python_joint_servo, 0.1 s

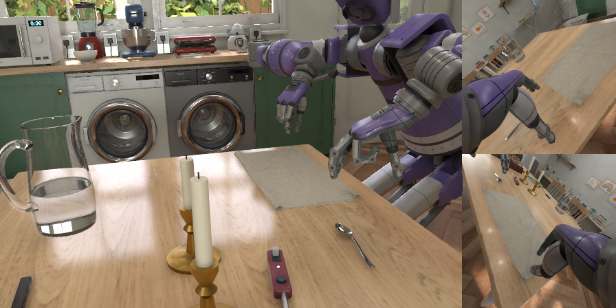R joints 127 26 -92 137 -132 78 -102, 400 62 68, 6 6 -100, 79 61 9, 15, tips 15 26 125, 15 68 126, 7 44 75, -10 40 66. L joints 92 113 -66 104 126 -45 -39, 405 501 88, 5 -2 -100, -94 34 -6, 96, tips 15 12 123, 23 -103 125, 6 -106 125, -10 -41 66. Torso joints 244. Camera 795 1202 375, -17 -94 -30, -98 19 -4
right.servo_j([2.215, 0.457, -1.598, 2.397, -2.310, 1.363, -1.776])
right.gripper.move(0.015)
right.move_thumb(0.015, 0.026, 0.125)
right.move_index(0.015, 0.068, 0.126)
right.move_middle(0.007, 0.044, 0.075)
right.move_ring(-0.010, 0.040, 0.066)
left.servo_j([1.610, 1.977, -1.147, 1.819, 2.194, -0.777, -0.689])
left.gripper.move(0.096)
left.move_thumb(0.015, 0.012, 0.123)
left.move_index(0.023, -0.103, 0.125)
left.move_middle(0.006, -0.106, 0.125)
left.move_ring(-0.010, -0.041, 0.066)
torso.move(0.244)

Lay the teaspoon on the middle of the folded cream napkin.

right.servo_j([2.248, 0.489, -1.591, 2.391, -2.261, 1.339, -1.796])
right.move_thumb(0.015, 0.026, 0.124)
right.move_index(0.015, 0.068, 0.125)
right.move_middle(0.007, 0.043, 0.074)
left.servo_j([1.598, 1.956, -1.134, 1.781, 2.182, -0.778, -0.671])
left.move_thumb(0.015, 0.006, 0.124)
left.move_index(0.024, -0.103, 0.125)
left.move_middle(0.006, -0.104, 0.125)
left.move_ring(-0.010, -0.040, 0.066)
